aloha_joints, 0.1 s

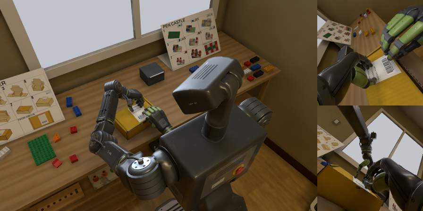R joints 2 17 -49 105 -93 -42 96, 466 -24 107, 91 11 -41, 40 12 91, 24, tips 15 26 124, 21 65 125, 4 65 125, -13 65 121, -27 67 109. L joints 60 9 -54 59 75 -71 -48, 560 -18 85, 0 0 -100, -12 99 0, 36, tips 15 -22 125, 21 -73 126, 4 -72 125, -13 -73 122, -28 -75 109. Torso joints 407. Base. Camera -266 377 1082, 57 -37 -73, -55 -84 0
[1.043, 0.157, -0.936, 1.028, 1.314, -1.247, -0.845, 0.38, 0.015, -0.022, 0.125, 0.021, -0.073, 0.126, 0.004, -0.072, 0.125, -0.013, -0.073, 0.122, -0.028, -0.075, 0.109, 0.027, 0.295, -0.859, 1.833, -1.630, -0.736, 1.668, 0.25, 0.015, 0.026, 0.124, 0.021, 0.065, 0.125, 0.004, 0.065, 0.125, -0.013, 0.065, 0.121, -0.027, 0.067, 0.109, 0.407, 0.000, 0.000, 0.000]

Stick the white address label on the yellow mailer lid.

[1.039, 0.154, -0.940, 1.018, 1.311, -1.244, -0.852, 0.38, 0.014, -0.022, 0.125, 0.021, -0.072, 0.126, 0.004, -0.072, 0.125, -0.013, -0.073, 0.122, -0.028, -0.075, 0.109, -0.009, 0.314, -0.867, 1.874, -1.642, -0.751, 1.659, 0.26, 0.015, 0.027, 0.124, 0.021, 0.067, 0.125, 0.004, 0.067, 0.125, -0.013, 0.067, 0.122, -0.027, 0.069, 0.109, 0.407, 0.000, 0.000, 0.000]
